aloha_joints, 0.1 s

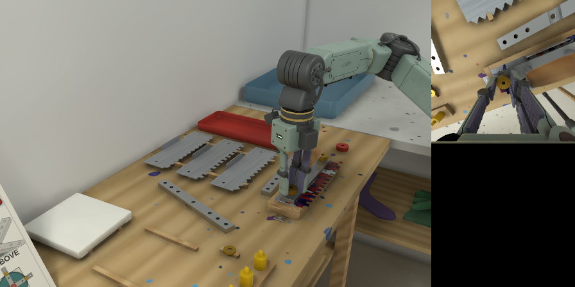R joints 33 104 -75 124 -71 94 104, 547 197 882, 0 0 -100, -18 -98 0, 25. Torso joints 578. Base. Camera 67 890 1366, 65 -63 -43, -70 -71 0
[0.582, 1.808, -1.312, 2.172, -1.231, 1.642, 1.816, 0.21, 0.578, 0.000, 0.000, 0.000]

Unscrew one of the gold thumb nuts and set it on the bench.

[0.568, 1.746, -1.280, 2.174, -1.261, 1.703, 1.355, 0.00, 0.578, 0.000, 0.000, 0.000]
